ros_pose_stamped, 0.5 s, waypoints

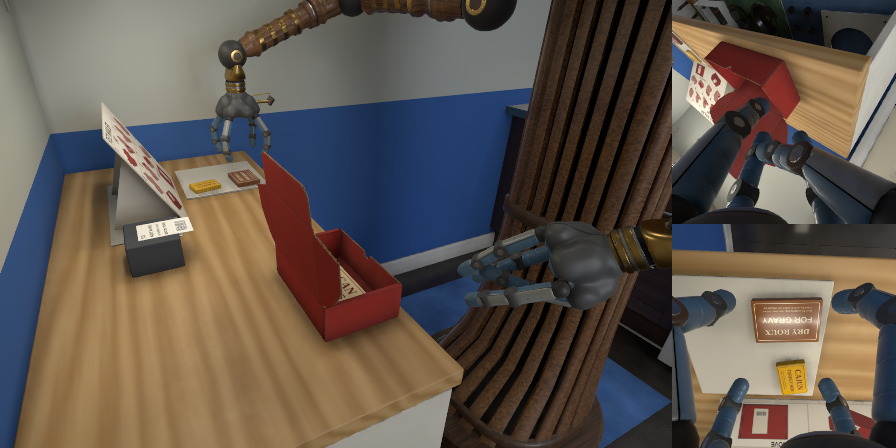R 625 -681 974, 0 0 -100, 68 73 0, 137, tips 0 -79 179, 78 0 179, 0 78 179, -78 0 179. L 491 246 994, 50 -65 -57, -35 46 -82, 0, tips 0 -28 159, 32 -5 189, -1 -37 190, -32 -3 189. Base. Camera 950 608 1382, -41 -79 -46, -89 46 1
right_pose: {position: {x: 0.6253, y: -0.6810, z: 0.9736}, orientation: {x: 0.367, y: 0.930, z: 0.001, w: 0.000}}
right_gripper: {position: 0.1368}
right_thumb: {thumb_x: 0.0000, thumb_y: -0.0786, thumb_z: 0.1790}
right_index: {index_x: 0.0777, index_y: 0.0000, index_z: 0.1788}
right_middle: {middle_x: 0.0001, middle_y: 0.0778, middle_z: 0.1788}
right_ring: {ring_x: -0.0784, ring_y: -0.0004, ring_z: 0.1786}
left_pose: {position: {x: 0.4915, y: 0.2456, z: 0.9941}, orientation: {x: -0.284, y: 0.840, z: -0.437, w: 0.149}}
left_gripper: {position: 0.0000}
left_thumb: {thumb_x: 0.0000, thumb_y: -0.0282, thumb_z: 0.1589}
left_index: {index_x: 0.0316, index_y: -0.0048, index_z: 0.1894}
left_middle: {middle_x: -0.0009, middle_y: -0.0371, middle_z: 0.1905}
left_ring: {ring_x: -0.0317, ring_y: -0.0035, ring_z: 0.1894}
base: {forward: 0.0000, left: 0.0000, turn_left: 0.000}

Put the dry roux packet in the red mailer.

right_pose: {position: {x: 0.6267, y: -0.6810, z: 0.9058}, orientation: {x: 0.360, y: 0.933, z: 0.001, w: -0.002}}
right_gripper: {position: 0.1371}
right_thumb: {thumb_x: 0.0000, thumb_y: -0.0784, thumb_z: 0.1790}
right_index: {index_x: 0.0787, index_y: 0.0000, index_z: 0.1788}
right_middle: {middle_x: 0.0001, middle_y: 0.0783, middle_z: 0.1795}
right_ring: {ring_x: -0.0784, ring_y: -0.0005, ring_z: 0.1786}
left_pose: {position: {x: 0.4915, y: 0.2456, z: 0.9942}, orientation: {x: -0.284, y: 0.840, z: -0.437, w: 0.149}}
left_thumb: {thumb_x: 0.0000, thumb_y: -0.0300, thumb_z: 0.1579}
left_index: {index_x: 0.0323, index_y: -0.0052, index_z: 0.1893}
left_middle: {middle_x: -0.0009, middle_y: -0.0341, middle_z: 0.1898}
left_ring: {ring_x: -0.0318, ring_y: -0.0032, ring_z: 0.1897}
base: {forward: -0.0002, left: 0.0000, turn_left: 0.000}
